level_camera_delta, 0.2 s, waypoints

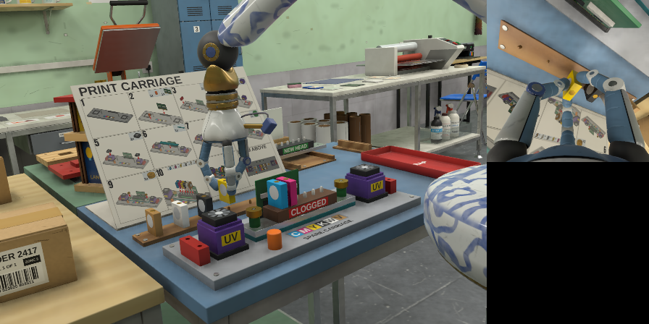R -47 262 872, 0 100 0, -81 0 -59, 22, tips 0 -5 145, 22 11 146, -24 13 146. Base. Camera 304, -2 24 97, 100 8 0

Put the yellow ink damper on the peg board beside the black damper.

R501501500500500500485t500510495i480491490m520491491 B500500500
